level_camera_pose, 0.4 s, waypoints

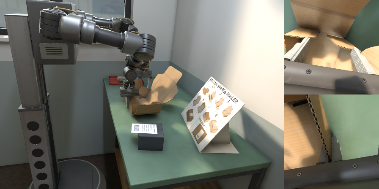R -49 539 1099, 1 100 0, -97 1 -26, 3. L 22 465 1264, -7 100 -2, 96 7 26, 95. Base. Camera 1407, 2 38 92, 100 -6 0
R488635525501600500403501474003 L506616566493600498596507526095 B500500500

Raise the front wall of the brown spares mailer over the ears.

R488637525500600500403500475000 L498618564496600499597504526090
